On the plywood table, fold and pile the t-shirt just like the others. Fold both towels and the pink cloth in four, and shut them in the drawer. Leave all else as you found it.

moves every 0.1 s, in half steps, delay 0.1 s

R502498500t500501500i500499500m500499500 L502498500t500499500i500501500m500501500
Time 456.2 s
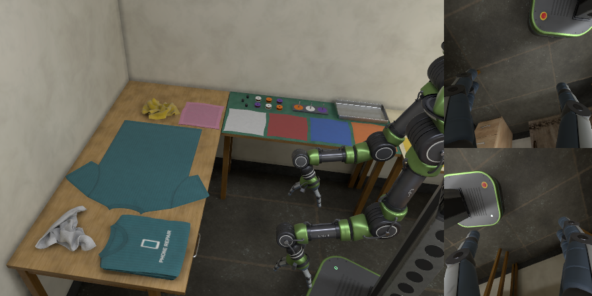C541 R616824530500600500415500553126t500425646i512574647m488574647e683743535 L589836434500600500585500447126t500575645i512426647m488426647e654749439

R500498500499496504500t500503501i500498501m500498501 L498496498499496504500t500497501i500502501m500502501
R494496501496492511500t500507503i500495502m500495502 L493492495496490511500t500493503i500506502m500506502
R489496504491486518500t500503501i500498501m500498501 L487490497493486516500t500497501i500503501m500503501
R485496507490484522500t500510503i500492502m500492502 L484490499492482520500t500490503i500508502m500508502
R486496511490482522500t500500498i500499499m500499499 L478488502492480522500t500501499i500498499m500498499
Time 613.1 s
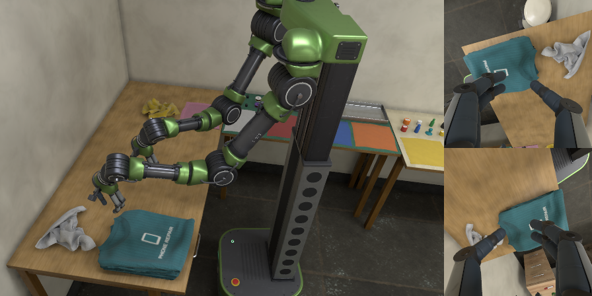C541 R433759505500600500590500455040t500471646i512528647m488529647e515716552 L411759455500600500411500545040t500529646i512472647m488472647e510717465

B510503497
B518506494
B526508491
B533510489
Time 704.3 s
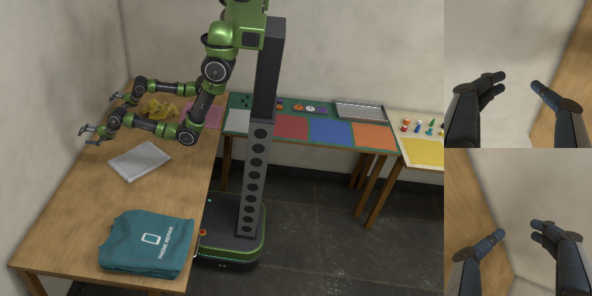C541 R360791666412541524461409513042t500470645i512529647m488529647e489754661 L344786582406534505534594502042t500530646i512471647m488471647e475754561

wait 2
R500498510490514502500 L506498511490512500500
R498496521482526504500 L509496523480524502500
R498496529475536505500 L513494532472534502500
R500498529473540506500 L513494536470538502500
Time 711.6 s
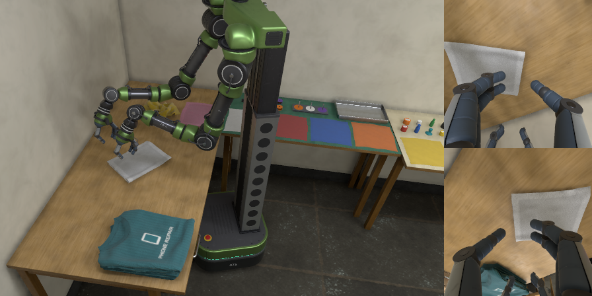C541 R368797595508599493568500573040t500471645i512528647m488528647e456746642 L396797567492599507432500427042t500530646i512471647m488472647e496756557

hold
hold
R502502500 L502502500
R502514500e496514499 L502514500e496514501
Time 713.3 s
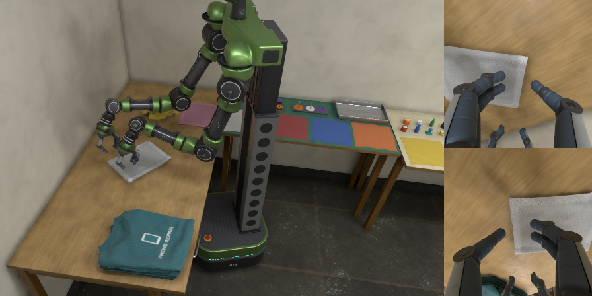C541 R368814595508599493568500573040t500471645i512528647m488528647e456764642 L396814568492599507432500427042t500530646i512471647m488472647e496773557

R502502500 L502502500
R502512500e498512498 L502512500e498512500
R502526502e498528498 L502526500e498528500
R502538502e498540498 L502540500e496542501
R502538502e498540498 L502538500e496542501
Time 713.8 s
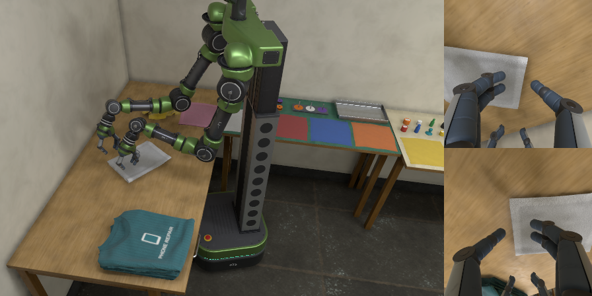C541 R368817595508599493568500573040t500471645i512528647m488528647e456767642 L397817567492599507432500427042t500530646i512471647m488472647e496777557

R502526500e496528499 L500526500e496530501
hold
hold
hold
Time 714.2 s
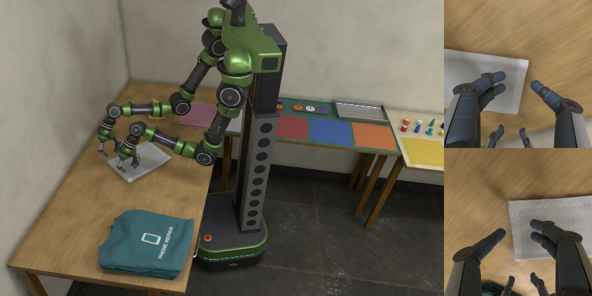C541 R367821595508599493568500573040t500471645i512528647m488528647e456771642 L396821567492599507432500427042t500530646i512471647m488472647e496780557

hold
R502506500502500500500 L500506500502500498500
R502510498504500497500 L498510500
R501516496505500497500 L496516501503502495500
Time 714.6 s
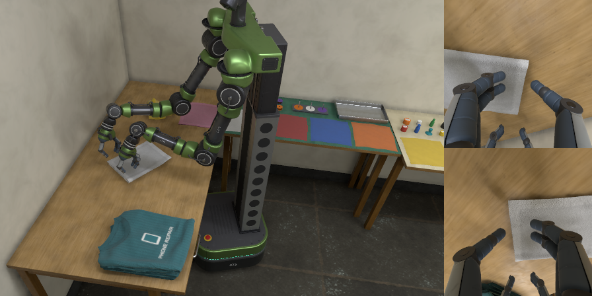C541 R368821595508599493568499573040t500471645i512528647m488528647e456771642 L396822567493599507432500427042t500530646i512471647m488472647e495780557

R501520496507500496500 L494520501505502493500
R501524496509502496500 L494524499506504491500
R501526494509502496500 L492526500506504491500t500499500i500501500
R501530494509502494500 L492530500506504491500
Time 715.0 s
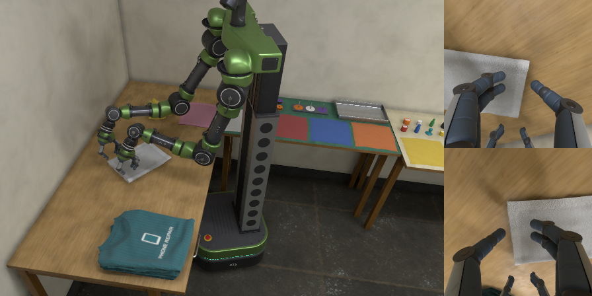C541 R368825594510599497569495573040t500471645i512528647m488528647e454769640 L395825568497599510431505428042t500530646i512471647m488472647e493780557

R501532494509500494500 L492532500508502490500
R501532496511500494500 L496532499508502490500
R502532498511500494500 L496532501508504490500
R502532498509502494500 L498532500507504493500
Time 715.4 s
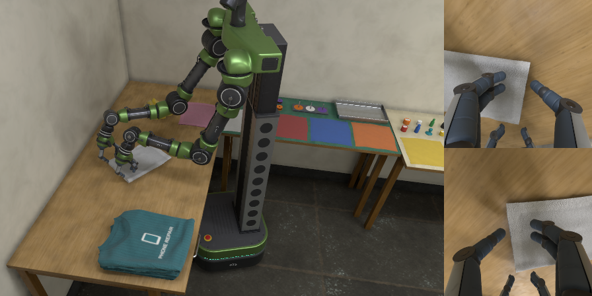C541 R367830594514599502569489572040t500471645i512528647m488528647e452767638 L394830568502599513430511429040t500529646i512472647m488472647e490779557

R502530500 L500532500
R502528500504500499500 L502528500502500498500
R502524502 L502526500
R502520500 L502522500
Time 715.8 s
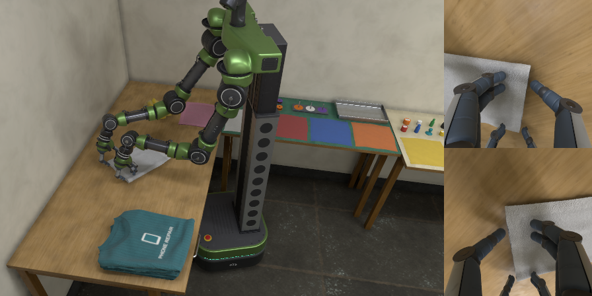C541 R367836593516598506569484571040t500471645i512528647m488528647e449765636 L394835568506598516430516431040t500529646i512472647m488472647e488778556

R502516502 L500518500
R502512500
hold
Lt500501500
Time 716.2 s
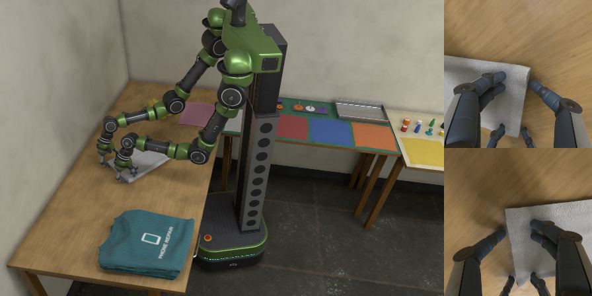C541 R367838593515599506569485571039t500472645i512528647m488528647e449764636 L393837567506599516430515430039t500528645i512472647m488472647e488778556

hold
Rt500498501i500500499
L504506501t500502501
Rt500497501
R505506505t500500501i500498500m500498500 L505506503502502498500t500499500i500502499m500502499
R507506505502500498500t500507499i500494499m500494499 L505506503t500493499i500506499m500506499
R507506507503500495500t500513496i500489498m500489497 L507506505503502495500t500487496i500511497m500511497
R510506508t500522492i500483495m500483495 L507506507503500495500t500480494i500516496m500516496
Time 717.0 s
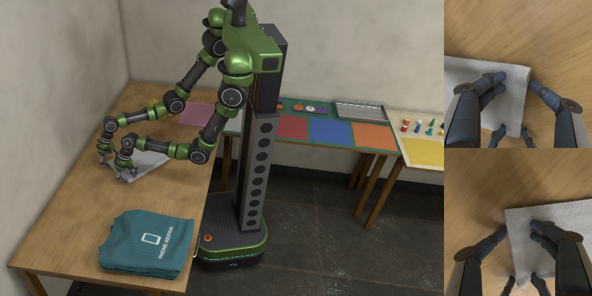C541 R367838593515599506569485571032t500476644i512526646m488525646e449765636 L393838568506599516429515431033t500525644i512475646m488475646e488778556

R510502508505500495500t500520492i500482495m500482495 L509504506505500495500t500479492i500518495m500518495
R507500507t500514495i500485496m500486496 L507500505i500516496m500514496
R507500505505500495500t500511496i500488497m500488497 L507500505505500497500t500491497i500512497m500511497
R507500505t500510497i500490498m500490498 L507500505505500495500t500495500i500508499m500506499
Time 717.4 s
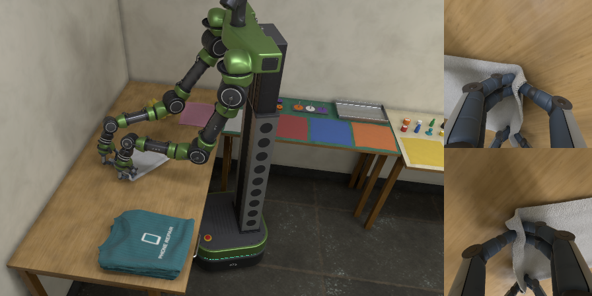C541 R368838594518598509568481571006t500490640i512513643m488513643e449764636 L394838569509598518430519431000t500506638i512489643m488490642e488778556

R507502505505500495500t500512495i500489497m500489496 L507502505505500495500t500494499i500508498m500507499
R507502507505500495500t500514494i500489496m500488495 L507502505505502495500
R507502507505500495500i500488496m500487495 L507502505505502495500t500490496i500511496m500510496
R505502505505500495500 Lm500509496
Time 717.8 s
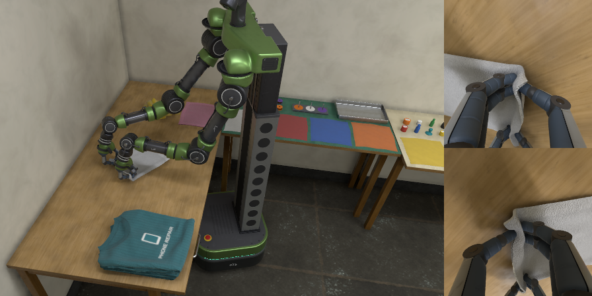C541 R369838595521597511568477570005t500490641i512512644m488513644e447763635 L395838569511597521430523432000t500507640i512490644m488491644e487777556

R505502503t500515494 Lt500491497i500510497m500509497
L505504503502500498500t500492497i500509497m500508497
Rm500486495 Lt500493497i500508497m500508497
Rt500515493i500487495 Lt500494499i500507498m500507498
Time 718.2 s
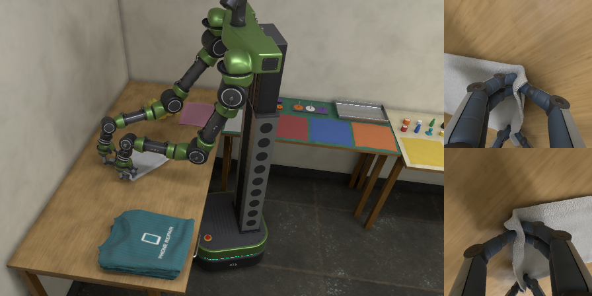C541 R369838595522597513567475570005t500490642i512512644m488513645e446762635 L395838570513597522430525433000t500506641i512491644m488491644e486777556

Lt500488495i500512495m500511495
Rm500485494 Lt500486493i500514494m500513494
Rt500516493 L504504501t500486493i500515494m500514494
hold
Ri500486495
Rt500516492
Li500515493
Lt500485492
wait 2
R505496505498500502500 L507498503498500502500
R507490507496500503500 L509492504496500503500
R510484510495500503500 L512486508495498505500
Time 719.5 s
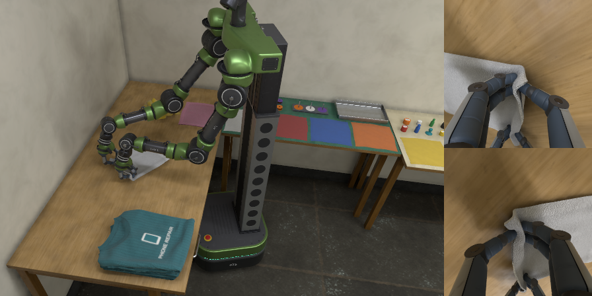C541 R370838595522597513567476570005t500490642i512512645m488513645e448763635 L396838570512597522430525433000t500506641i512491645m488492645e487778556

R510480510493500504500 L512480510495498505500m500514493
R513476512493500506500m500485494 L513476512495498507500
R513474514493500506500 L515474513495500507500
R515472515493502506500 L517474515495500507500
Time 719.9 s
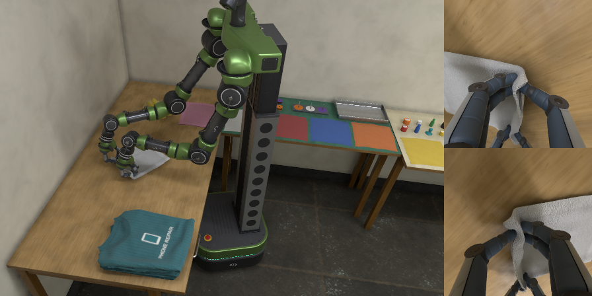C541 R371835597520598509568480571005t500490642i512511645m488512645e452767638 L397835571509598520430521431000t500506641i512492645m488492645e490779557

R518472517493502506500m500485494 L518472517495500507500
R522472518493502506500 L520472518493500507500
R523472522493500506500 L522472520493498507500
R525472523493500506500i500486494 L525472523493498507500
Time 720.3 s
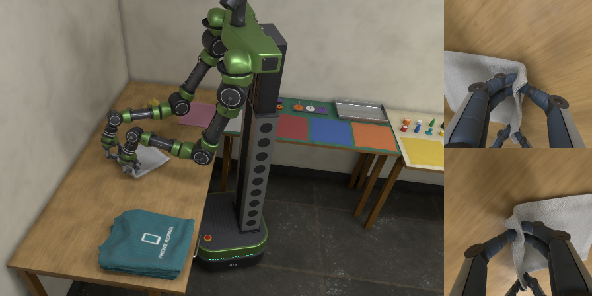C541 R374831599517598505569485571005t500490642i512511645m488512645e458772642 L400831574505598517430516431000t500506641i512492645m488492645e494780557

R526472527491500508500 L526472525494498509500
R528474529491502508500 L528474529494500509500
R528476529491502506500 L530476529493500507500
R522482520 L523484522495500505500
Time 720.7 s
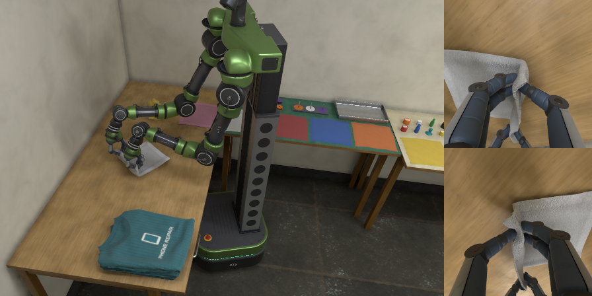C541 R378827604513599500570491571005t500490642i512511645m488512645e465776646 L404827578500599513429509430000t500506641i512492645m488492645e499781558

R513490512
L505496503
hold
hold
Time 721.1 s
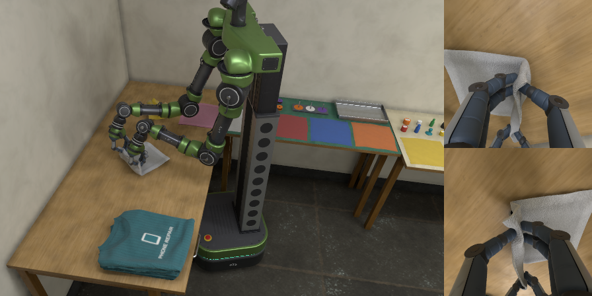C541 R380825606512599498570493571005t500490643i512511645m488512645e467777647 L406825580499599511429507429000t500506641i512492645m488492645e500781558

hold
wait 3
L502500498
hold
hold
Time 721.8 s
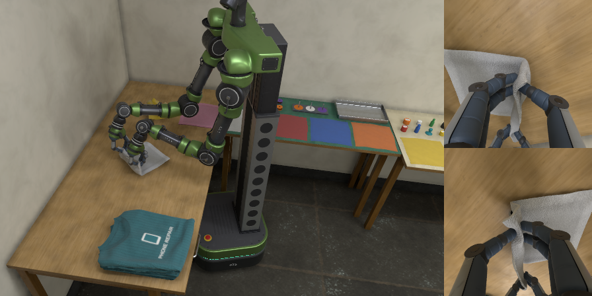C541 R379825606512599498570493571005t500490643i512511645m488512645e467777647 L406825580499599511429507430000t500506641i512492645m488492645e500781558

hold
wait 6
R502498500500500502500
hold
hold
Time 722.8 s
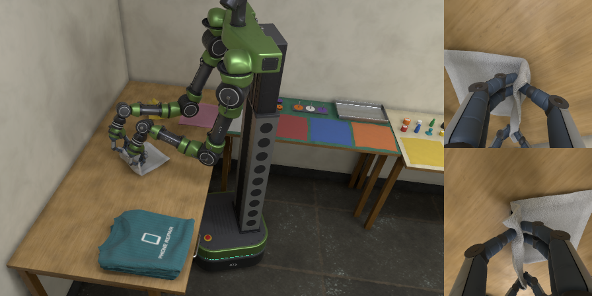C541 R379825606511599499570493571005t500490643i512511645m488512645e467777647 L406825580499599511429507430000t500506641i512492645m488492645e500781558

hold
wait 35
R513492512496500503500 L515492511499500504500
R523488524493500506500 L525486522495498507500
R533484534491500506500 L535482532494498509500
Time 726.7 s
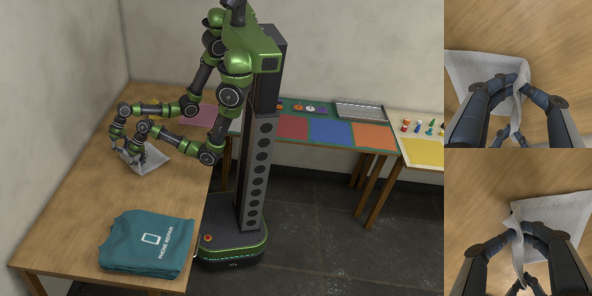C541 R381824607510599497570495571005t500490643i512511645m488512645e469778648 L407825581497599511429506429000t500506641i512492645m488492645e501782558

R538484537491502506500t500517491 L538484537492498510500
R538486537491502506500 L540486539492500510500
R538488537491502508500 L540490539491500508500
R539492539491502508500 L540492537493498507500
